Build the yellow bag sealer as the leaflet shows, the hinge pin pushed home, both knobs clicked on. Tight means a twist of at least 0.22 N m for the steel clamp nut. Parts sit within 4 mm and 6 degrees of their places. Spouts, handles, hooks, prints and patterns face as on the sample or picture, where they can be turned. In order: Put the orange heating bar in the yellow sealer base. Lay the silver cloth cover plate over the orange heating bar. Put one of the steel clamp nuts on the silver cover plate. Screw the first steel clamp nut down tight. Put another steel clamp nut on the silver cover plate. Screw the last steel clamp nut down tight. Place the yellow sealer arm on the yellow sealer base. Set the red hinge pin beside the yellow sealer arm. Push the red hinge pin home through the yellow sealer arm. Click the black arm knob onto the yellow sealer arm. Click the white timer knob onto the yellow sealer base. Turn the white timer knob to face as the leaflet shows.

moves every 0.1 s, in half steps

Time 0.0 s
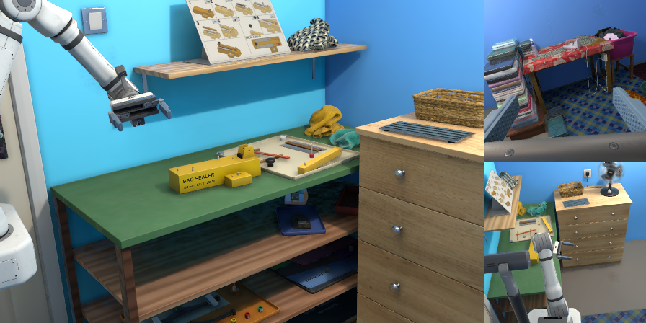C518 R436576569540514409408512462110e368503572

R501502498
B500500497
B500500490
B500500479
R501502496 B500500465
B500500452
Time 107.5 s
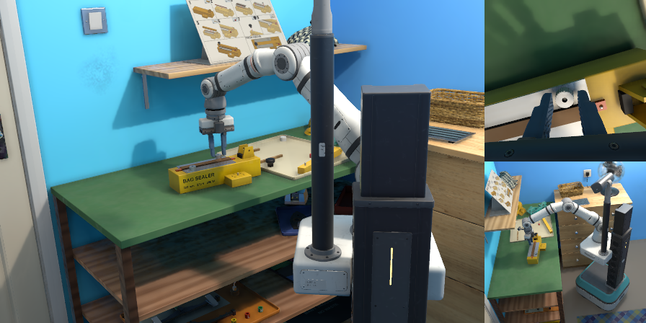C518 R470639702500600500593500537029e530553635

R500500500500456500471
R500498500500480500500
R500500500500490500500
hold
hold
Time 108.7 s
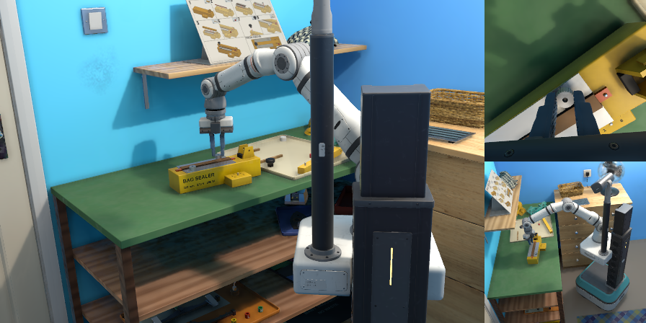C518 R470639702500600500599500485020e530553635

R502498501500620500500
R502498501501620498500
R503498500500620497500
R503498500498620499500
R503498500498620499500
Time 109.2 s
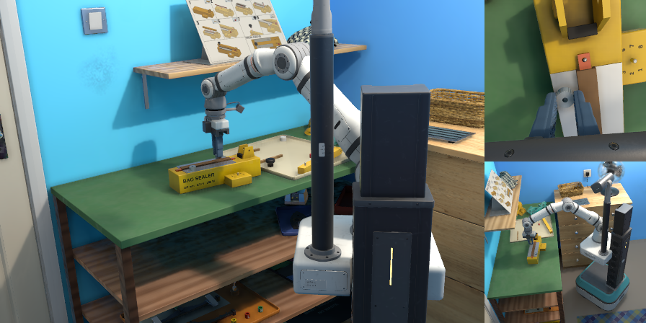C518 R470639702499600500531501405020e531553635

R503498500498620499500
R503498500500620497500
R503498500498622499500
R503498500498622499500
R503498500498620499500
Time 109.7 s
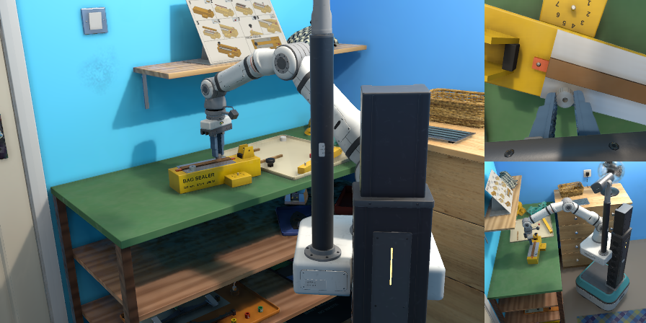C518 R470639702500600501429500430020e530553635

R503498500498620499500
R503498500498620499500
R503498500498620499500
R501498498500620500500
R501498498500622500500
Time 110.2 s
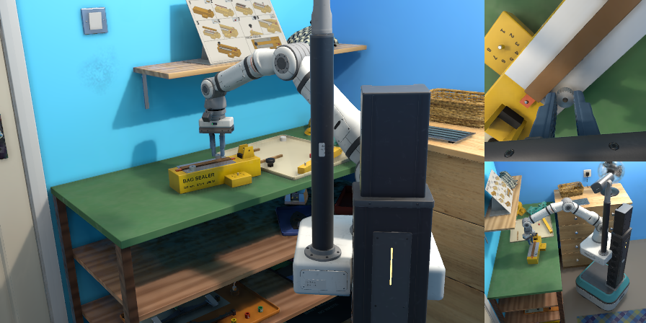C518 R470639702500600500405499532020e530553635

R501498498500622500500
R501498498498620499500
R501498498498620499500
R501498498498620499500
R500498500498620499500
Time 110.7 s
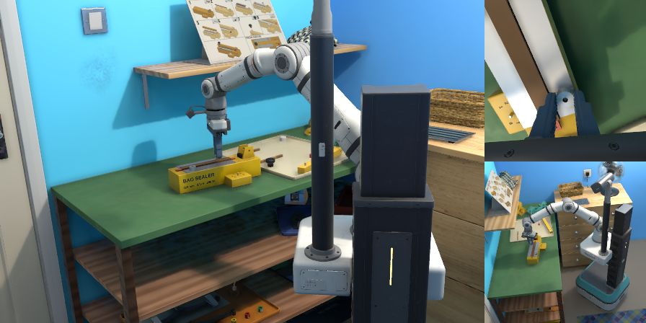C518 R470639702499600500486500599020e531553635

R500498500498620499500
R500498500498614499500
R500498500498584499500
R500498500498548499510
R500498500500516500509
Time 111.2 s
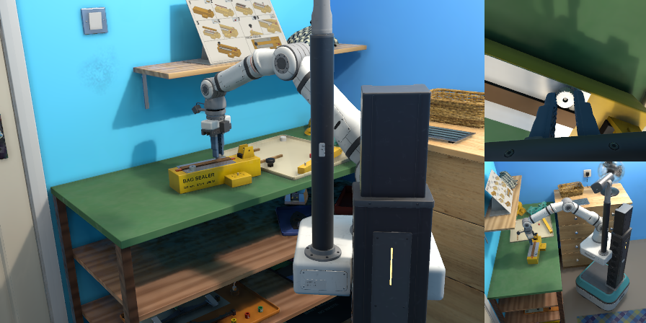C518 R470640702500600500557500582020e530553635

R500498500500488500500
R500498500500448500500
R500500500500414500500
R501500498499398502500
R501500498497394500500
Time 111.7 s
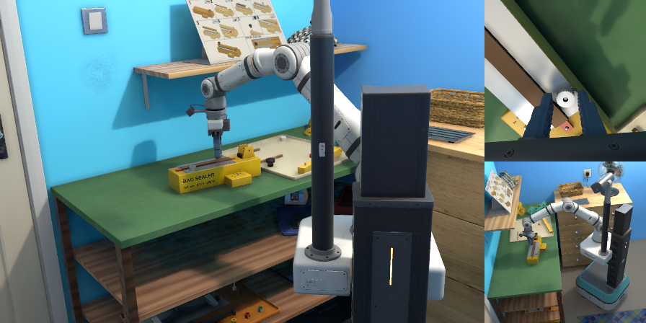C518 R470639702499600500497500600029e530553635

R500500500500394500500
R500500500500396500500
R501498498500396500500
R500498500500394500500
R500500500499394502500
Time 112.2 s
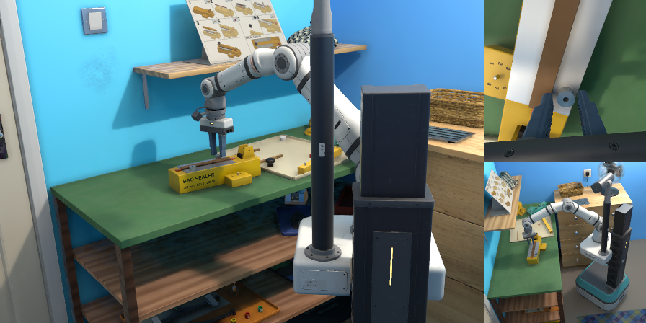C518 R470639702500600500416500554029e530553635

R500500500499394502500
R502500501500396500500
R500500500500400500500
R498500499500428500500
R500500500500460500472
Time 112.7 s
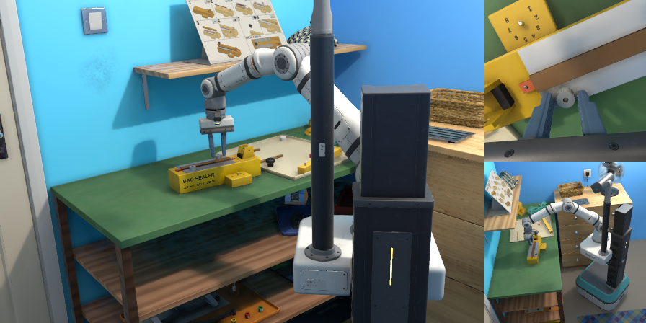C518 R470639702500600500403500477029e530553635

R500498500500480500500
R500498500500490500500
hold
hold
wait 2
R503500500500544500500
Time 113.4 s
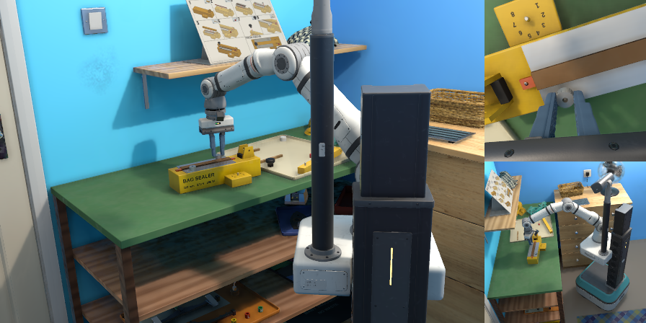C518 R470639702500600500404500470019e530553635

R503500500500588500500
R503500500500608500500
R503500500501610498500
R503500500501610498500
R503500500498608499500
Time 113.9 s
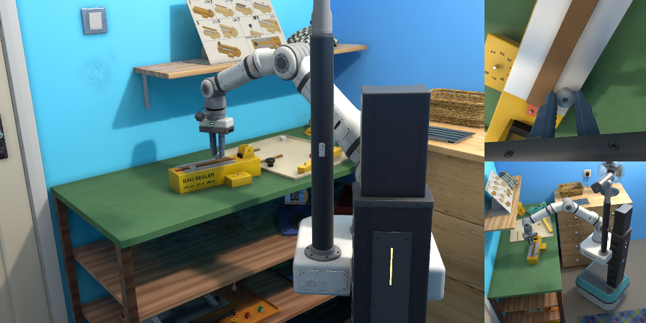C518 R470639702500600500418499557019e530553635

R503498500498608499500
R503498500498610499500
R503498500500610497500
R503498500500604497500
R500500500500478500500
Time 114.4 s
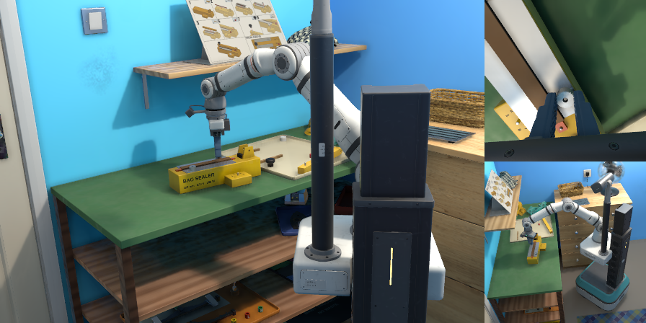C518 R470639702500600500500500600019e530553635

hold
hold
hold
hold
R500500500500512500500
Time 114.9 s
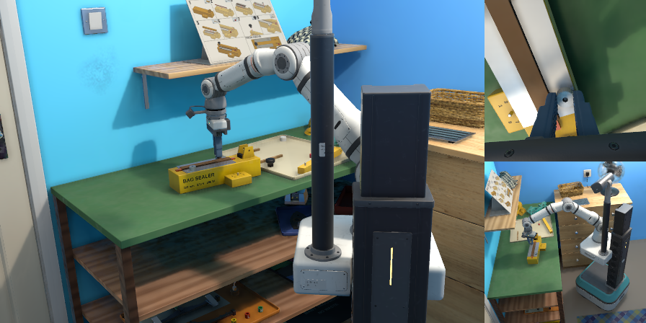C518 R470639702499600500474500596019e530553635

R500500500500526500500
R500500500500524500500
hold
hold
R500500500500506500511
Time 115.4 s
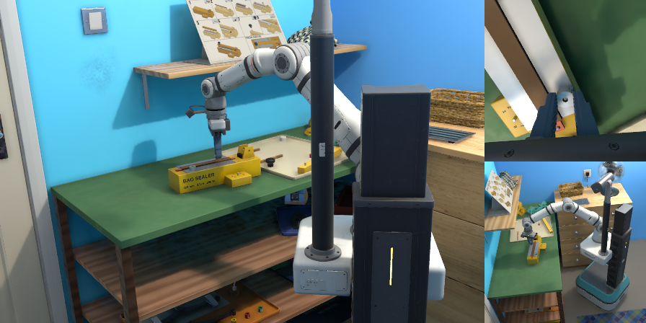C518 R470639702499600500484500599019e530553635

hold
hold
hold
hold
hold
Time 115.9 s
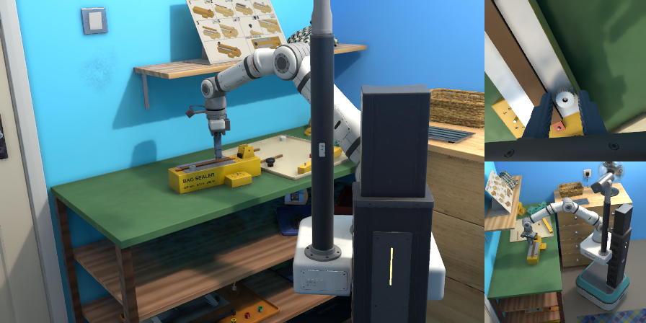C518 R470639702499600500486500599030e530553635

R500490500
R503480500499500502500
R508468503500504507500
R517462510499510514500
R533460522497520528500
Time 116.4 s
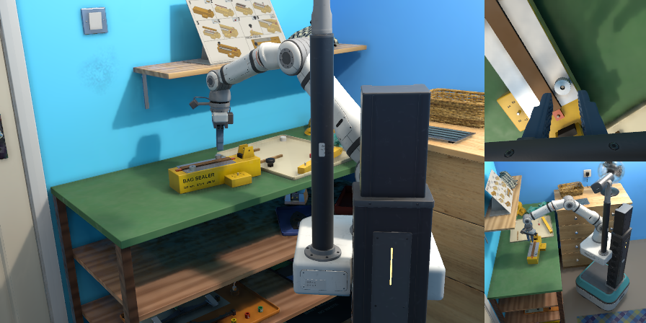C518 R473632704492600500491499600030e534549634

R551464532496532539516
R565472543497544548500
R576480549501552553500
R582486553505560551500
R587488554507564545500
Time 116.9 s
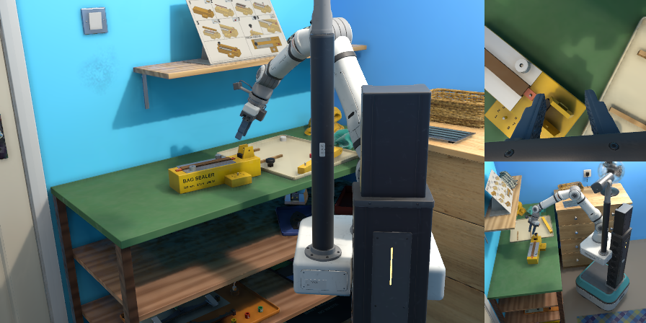C518 R492626716452587515536504593046e555537631

R588492553510566537500
R594494552512570531500
R599498551513572522500
R603502549511572516500
R605508546510572510500
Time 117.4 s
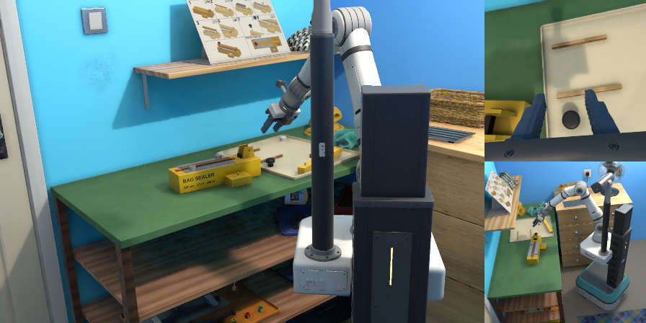C518 R519626729457571555584509553046e567530624

R608512543508572506500
R610516539504572501500
R613520536502574497500
R613524532498574493500
R613526526492574494500
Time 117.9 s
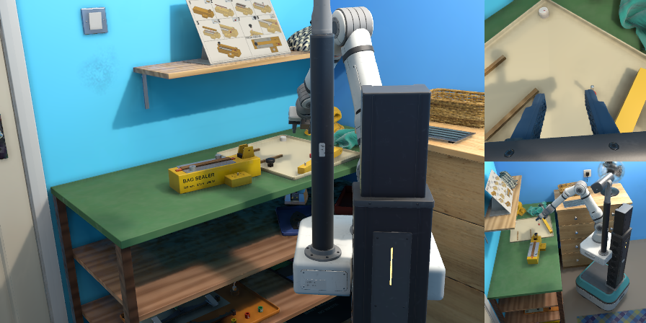C518 R550631737503571571599507489046e568530625

R610532519489572494500
R604536515486568495500
R578538508487556498500
R553536502488540499500
R528526499494524498500
